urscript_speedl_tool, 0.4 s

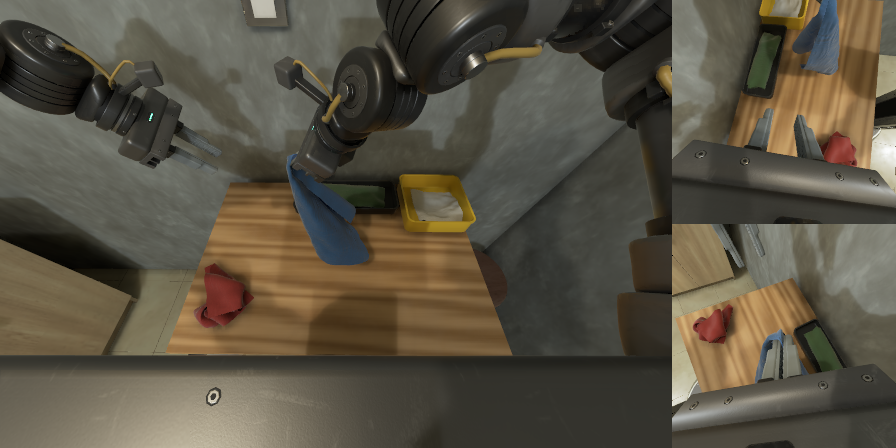R -66 270 327, -53 75 41, 30 -28 91, 2. L -240 290 354, 57 80 19, 1 23 -97, 30. Base. Head 0 55. Camera 603, 0 82 57, 100 0 0

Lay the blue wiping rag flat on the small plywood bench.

speedl(in_tool([-0.030, 0.043, -0.072, 0.11, -0.51, -0.26]), a=5) # right
rq_move(251) # right
speedl(in_tool([-0.029, 0.044, 0.070, 0.03, 0.36, -0.29]), a=5) # left
rq_move(185) # left
set_base([0.000, 0.000, 0.000])
set_head([0.00, 0.00])
